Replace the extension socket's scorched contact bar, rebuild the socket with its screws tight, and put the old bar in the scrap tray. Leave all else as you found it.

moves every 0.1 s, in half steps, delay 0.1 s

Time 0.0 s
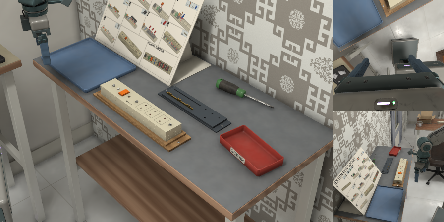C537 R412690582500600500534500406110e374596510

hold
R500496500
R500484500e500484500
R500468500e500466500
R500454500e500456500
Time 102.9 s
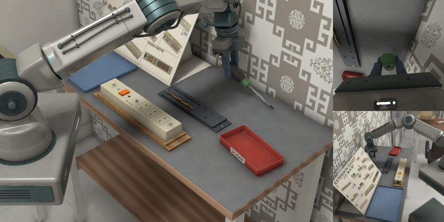C537 R550720596513599490561500579032e495632533

R485546510509500513500
R488548511509500513500
R491546509509500513500
R493538505508500511500
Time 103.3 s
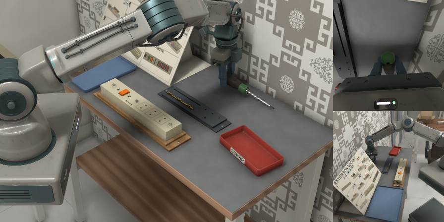C537 R547730598504600497561500579032e498639532

R497526502507500510500
R498514501
hold
hold
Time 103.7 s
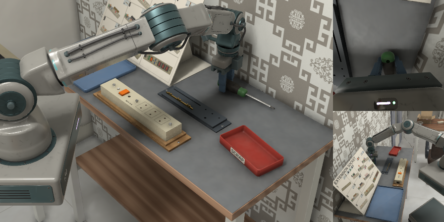C537 R547734598500600500561500579031e499642532

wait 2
R499500498501500502519
hold
R500500500
R500500500500500500500
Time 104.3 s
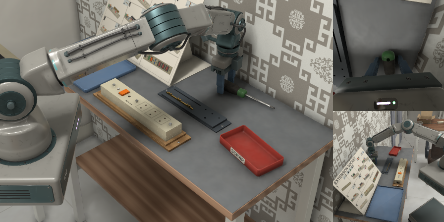C537 R547734598500600500561500579050e499642532

R500498500
R500490500
R500478500
R500468500
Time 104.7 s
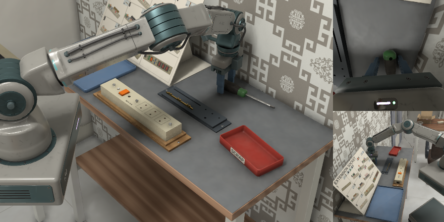C537 R547733598500600500561500579050e499641531

R499462498
R499466498
R500476500
hold
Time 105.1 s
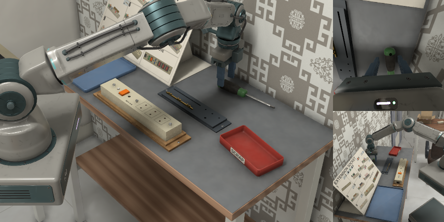C537 R547726598500600500561500579050e498637531

R500496500
hold
hold
R500492500500500500466
R499484498500504500500
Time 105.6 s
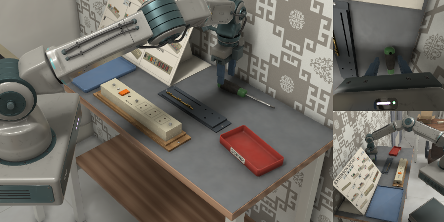C537 R547725598500600500561500579050e498637531

R490470485500526500500e498472480
R481466469500554500500e496452466
R470472455500582500500e489436461
R463486448500600500500e481430462
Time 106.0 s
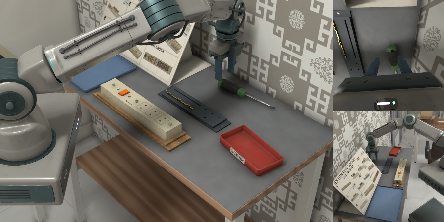C537 R545720596500600500575500566045e497631527

R460494443500608500500e476432466
R461498442500612500500
R460500443500612500500
R460500443500612500500
